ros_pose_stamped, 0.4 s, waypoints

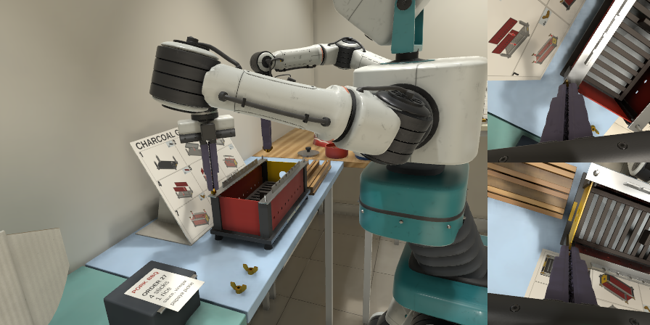R 487 -121 1024, 0 0 -100, -31 95 0, 2. L 462 192 1001, 0 0 -100, -67 -74 0, 2. Base. Camera -52 764 1279, 56 -78 -29, -82 -56 -8
right_pose: {position: {x: 0.4870, y: -0.1210, z: 1.0239}, orientation: {x: 0.157, y: -0.988, z: -0.001, w: 0.001}}
right_gripper: {position: 0.0024}
left_pose: {position: {x: 0.4620, y: 0.1918, z: 1.0006}, orientation: {x: -0.933, y: 0.360, z: 0.002, w: 0.000}}
left_gripper: {position: 0.0024}
base: {forward: 0.0000, left: 0.0000, turn_left: 0.000}

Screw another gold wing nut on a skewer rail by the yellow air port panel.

right_pose: {position: {x: 0.4956, y: -0.1186, z: 1.0221}, orientation: {x: 0.157, y: -0.988, z: -0.001, w: 0.001}}
right_gripper: {position: 0.0004}
left_pose: {position: {x: 0.4624, y: 0.1920, z: 0.9999}, orientation: {x: -0.933, y: 0.360, z: 0.002, w: 0.000}}
left_gripper: {position: 0.0000}
